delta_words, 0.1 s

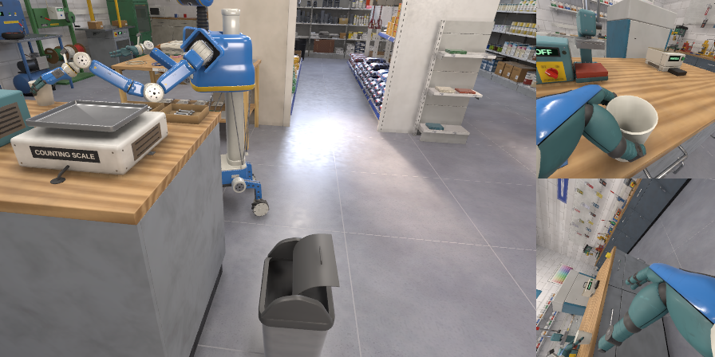R -937 295 2185, -7 -12 -99, -93 36 3, 96, tips 15 -12 123, 21 106 124, 4 106 125. L -1000 367 1460, -72 67 20, 26 0 96, 70, tips 15 -7 124, 21 -92 126, 4 -92 125. Base. Camera 1314, 1 48 88, 100 -2 0

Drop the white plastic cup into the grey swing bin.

R right 0 tipaway 0 L up 11 close 15t501488500i500506501m500504500 B500500500
